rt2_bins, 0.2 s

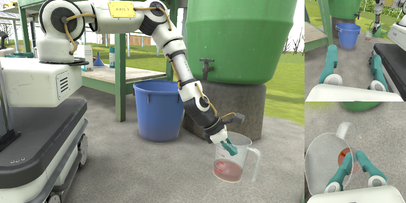R 13 -696 136, -17 -65 -74, -92 37 -11, 2. L 416 109 380, -11 -99 -7, -98 12 -14, 72. Camera -507 -368 453, 95 -11 -29, -10 -99 4

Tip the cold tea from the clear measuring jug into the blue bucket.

0 131 142 126 128 129 102 255 128 128 128 128 128 128 0
